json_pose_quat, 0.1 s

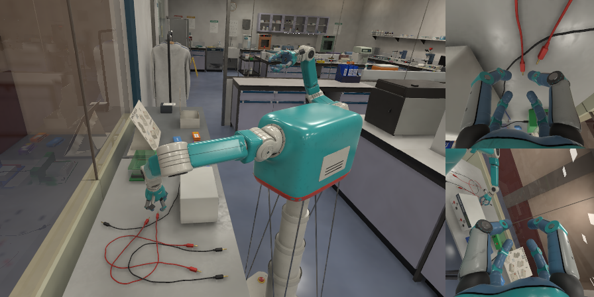R 338 -122 652, 13 97 -21, 95 -6 32, 39, tips 0 -27 123, 26 0 123, 0 26 123, -26 0 123. L 354 519 81, 25 -19 -95, -14 96 -23, 40, tips 0 27 123, 27 0 123, 0 -27 123, -27 0 123. Base. Camera -576 956 813, 69 -59 -41, -63 -77 5
{"right": {"position": [0.338, -0.122, 0.652], "rotation": [0.330, -0.493, -0.601, -0.535], "gripper": 0.039, "thumb": [0.000, -0.027, 0.123], "index": [0.026, 0.000, 0.123], "middle": [0.000, 0.026, 0.123], "ring": [-0.026, 0.000, 0.123]}, "left": {"position": [0.354, 0.519, 0.081], "rotation": [0.118, -0.085, 0.984, -0.105], "gripper": 0.040, "thumb": [0.000, 0.027, 0.123], "index": [0.027, 0.000, 0.123], "middle": [0.000, -0.027, 0.123], "ring": [-0.027, 0.000, 0.123]}, "base": [0.000, 0.000, 0.000]}

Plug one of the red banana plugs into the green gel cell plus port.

{"right": {"position": [0.338, -0.121, 0.651], "gripper": 0.040, "index": [0.027, 0.000, 0.123], "middle": [0.000, 0.027, 0.123], "ring": [-0.027, 0.000, 0.123]}, "left": {"position": [0.358, 0.521, 0.054], "rotation": [0.119, -0.102, 0.982, -0.104], "middle": [0.000, -0.028, 0.123]}}
